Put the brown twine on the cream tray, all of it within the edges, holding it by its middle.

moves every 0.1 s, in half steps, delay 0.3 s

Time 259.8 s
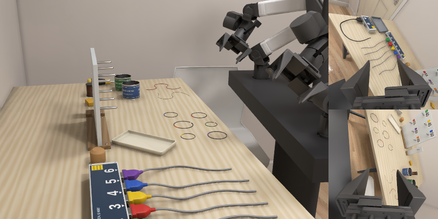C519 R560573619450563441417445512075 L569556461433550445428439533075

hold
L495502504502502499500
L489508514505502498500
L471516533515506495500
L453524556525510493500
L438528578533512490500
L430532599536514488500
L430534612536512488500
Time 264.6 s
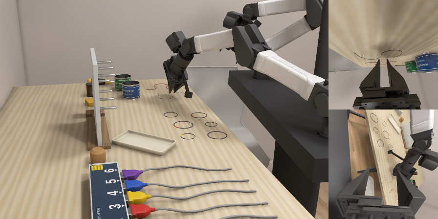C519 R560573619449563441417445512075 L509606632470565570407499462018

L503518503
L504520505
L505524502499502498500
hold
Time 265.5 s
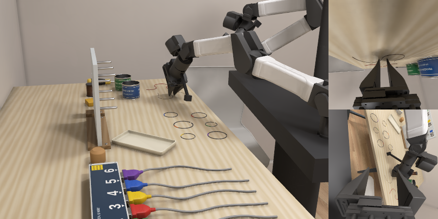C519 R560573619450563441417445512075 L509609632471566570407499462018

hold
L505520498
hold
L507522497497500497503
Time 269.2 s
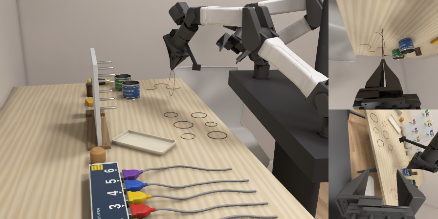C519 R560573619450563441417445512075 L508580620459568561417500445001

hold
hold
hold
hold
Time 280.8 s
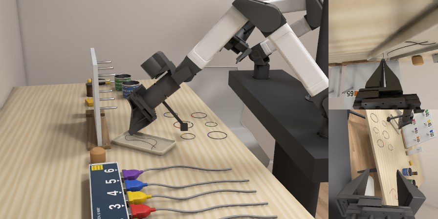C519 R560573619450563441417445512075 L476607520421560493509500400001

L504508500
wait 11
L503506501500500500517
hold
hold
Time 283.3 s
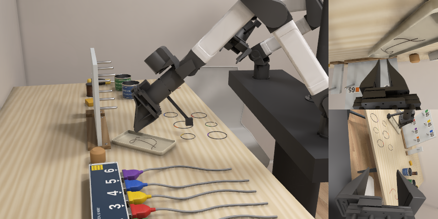C519 R560573619450563441417445512075 L483600521423563493509500400018

L621460512501500482500
L606466512502500484500
L580476508501500487500
L555484506500498491500
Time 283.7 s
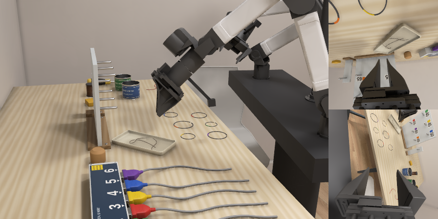C519 R560573619450563441417445512075 L499591524428569494509500400018

L531492501
hold
hold
hold
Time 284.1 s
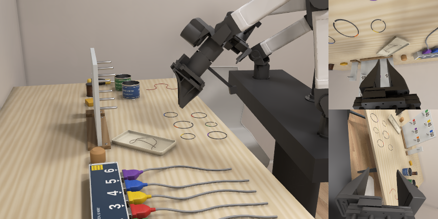C519 R560573619450563441417445512075 L515587526434575494509500400018

hold
hold
hold
hold
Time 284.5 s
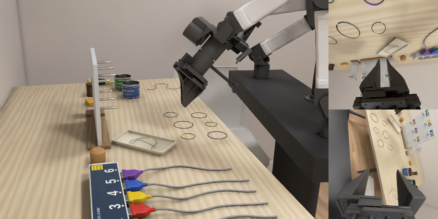C519 R560573619450563441417445512075 L515586526434575494509500400018

hold
hold
hold
hold
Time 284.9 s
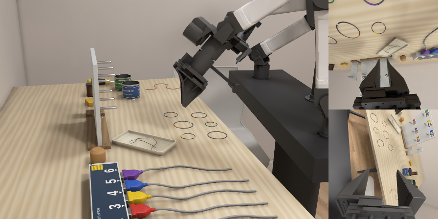C519 R560573619450563441417445512075 L515586526434575494509500400018

hold
hold
hold
hold
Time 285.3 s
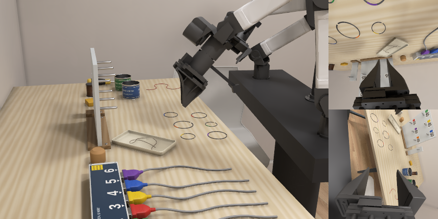C519 R560573619450563441417445512075 L515586526434575494509500400018

done
